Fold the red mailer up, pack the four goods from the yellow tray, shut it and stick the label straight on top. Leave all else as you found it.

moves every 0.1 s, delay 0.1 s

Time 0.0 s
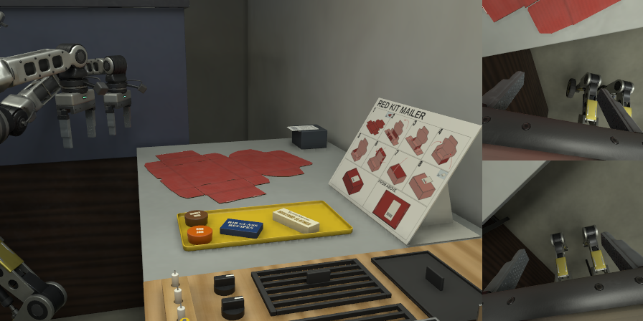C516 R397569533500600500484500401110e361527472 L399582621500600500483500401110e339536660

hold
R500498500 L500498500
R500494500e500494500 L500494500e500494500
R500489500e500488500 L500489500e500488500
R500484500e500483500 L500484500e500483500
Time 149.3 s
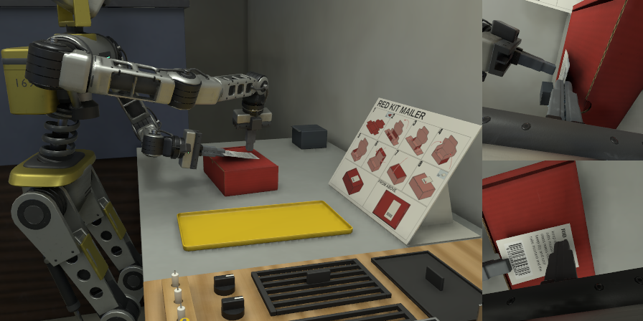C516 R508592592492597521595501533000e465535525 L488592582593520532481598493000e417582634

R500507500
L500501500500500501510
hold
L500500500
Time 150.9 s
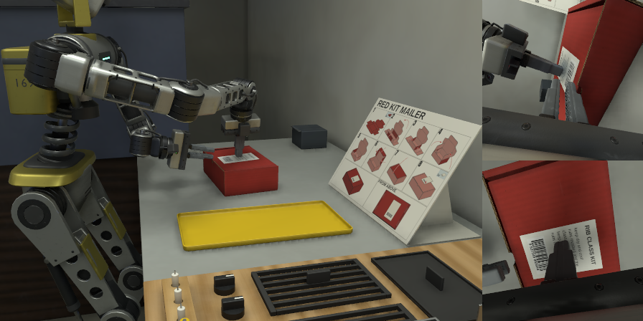C516 R499596589493597521595500532000e467540514 L480590579593521532480598493010e413584632

R496496499
R493490498
R485491495
R478499492
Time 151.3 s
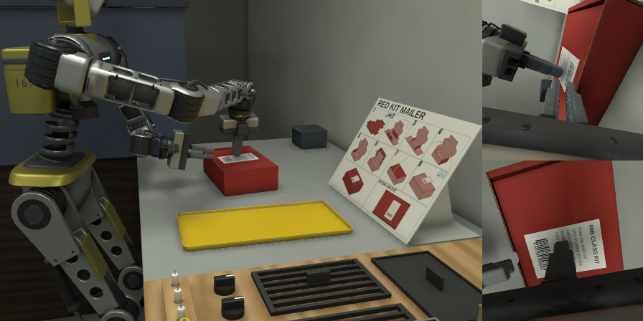C516 R497594588493597521595500532000e468540512 L480590579593521532480598493010e413584632

R482508494
R491512497
R497509499
hold
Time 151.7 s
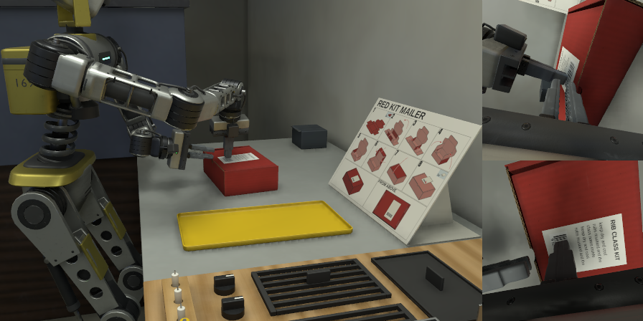C516 R490596586493597521595500532000e468543507 L480590579593521532480598493010e413584632

hold
R501490497
R504478492500500500512 L500498500
R512472477500500500500 L500487500
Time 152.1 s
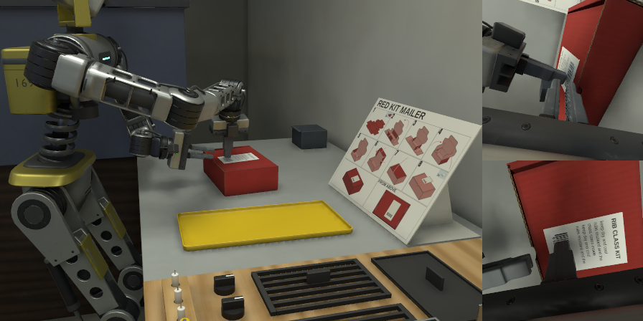C516 R491593585493597521595500533000e468543506 L480590579593521532480598493010e413584632

R519474462500500500517 L502474502e495503497
R525477452 L505468512e495500505
R526478449500500500511 L506469526500500500509
R525480450e501485464 L507480543
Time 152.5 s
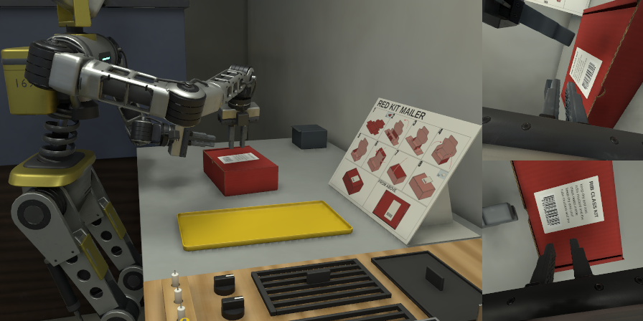C516 R499582568493597522595499532034e471538494 L481580583593521531480598493013e412585633

R524481453499500501506 L508493555500500499506
R519485462 L508500561
R514490473500500500500 L508500562500500500506
R507495486 L508500562e484448551
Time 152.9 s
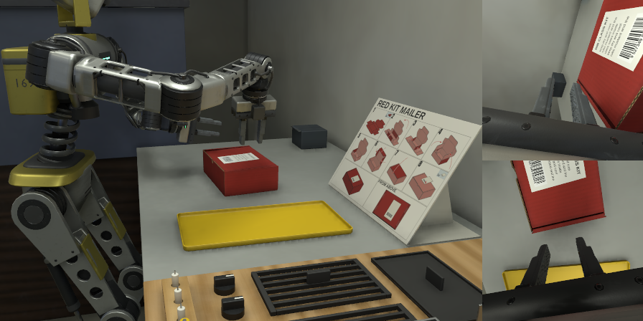C516 R509575550492597521595500532040e471533481 L484576607593521531480598493031e408573653

L508500561500499500506e485443545
R500500500 L508500560e485441536
L507500557500500500503
L506500546
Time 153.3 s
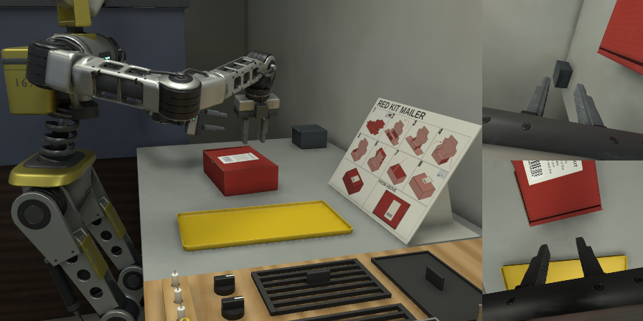C516 R510574548493597521595500532040e471532479 L488576633593521531481598493040e400549673

L504500532
L502499517
hold
hold
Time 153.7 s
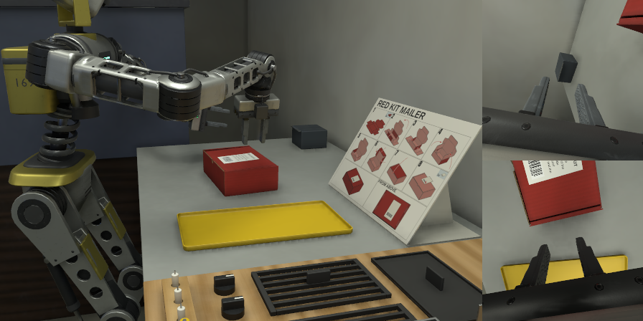C516 R510574548493597521595500532040e470532479 L489576645593521531480598493040e397534678

hold
hold
hold
hold
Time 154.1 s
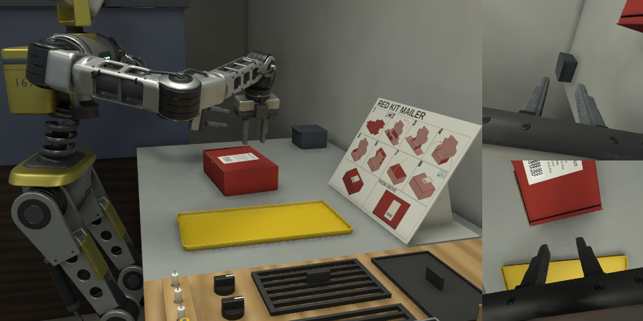C516 R510574548493597521595500532040e470532479 L489576644593521531480598493040e397534678

hold
hold
hold
hold
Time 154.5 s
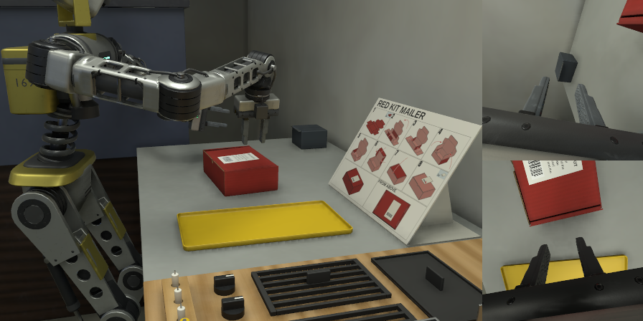C516 R510574548493597521595500532040e470532479 L489576644593521531480598493040e397534678

done
